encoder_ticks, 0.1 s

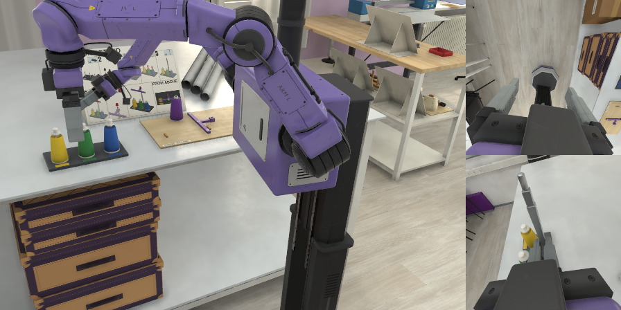R joints 146 38 -37 93 102 -55 -119, 546 -566 1055, 85 18 -50, 19 -98 -2, 9. L joints 151 -4 19 63 28 -107 53, 555 114 1288, 0 0 -100, 0 -100 0, 94. Torso joints 824. Base. Camera 532 1013 1689, -29 -83 -48, -95 31 4
3711,2480,1629,3111,3214,1427,693,9,3762,2005,2262,2761,2369,829,2646,94,824,0,0,2048

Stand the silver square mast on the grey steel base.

3702,2493,1637,3106,3217,1426,686,0,3762,2005,2262,2761,2369,829,2646,94,824,0,0,2048
